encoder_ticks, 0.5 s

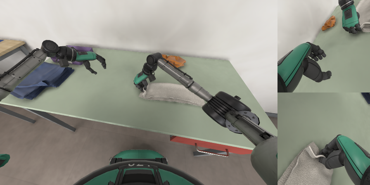R joints 59 19 -56 78 64 -83 -41, 515 -28 817, -2 -28 -96, 6 96 -28, 0, tips 14 36 124, 22 50 126, 3 49 124, -12 47 122, -27 49 109. L joints 53 56 -40 88 99 -58 -42, 578 235 929, 14 -21 -97, -56 79 -25, 47, tips 15 -16 124, 21 -78 126, 4 -78 125, -12 -79 121, -28 -80 109. Torso joints 244. Base. Head 0 46. Camera 133 0 1288, 60 0 -80, 0 -100 0
2722,2259,1415,2936,2777,1102,1582,0,14,36,124,22,50,126,3,49,124,-12,47,122,-27,49,109,2648,2685,1588,3052,3169,1392,1570,47,15,-16,124,21,-78,126,4,-78,125,-12,-79,121,-28,-80,109,244,0,0,2048,2048,2568

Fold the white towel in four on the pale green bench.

2720,2271,1430,2957,2791,1098,1582,0,21,80,98,18,24,112,5,38,118,-12,46,122,-27,49,109,2648,2685,1588,3053,3169,1392,1571,47,15,-16,124,21,-78,126,4,-78,125,-12,-79,121,-28,-80,109,244,0,0,2048,2048,2568
